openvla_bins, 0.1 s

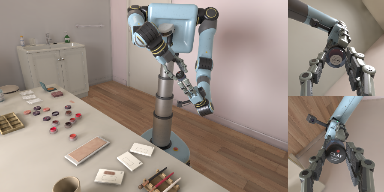R 153 -96 822, 61 59 53, 71 -70 -4, 38. L 169 -78 839, -61 -61 -51, -4 66 -75, 37. Camera 579, 3 -91 -41

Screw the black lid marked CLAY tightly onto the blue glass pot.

129 129 129 132 132 133 70 128 128 128 128 128 128 3
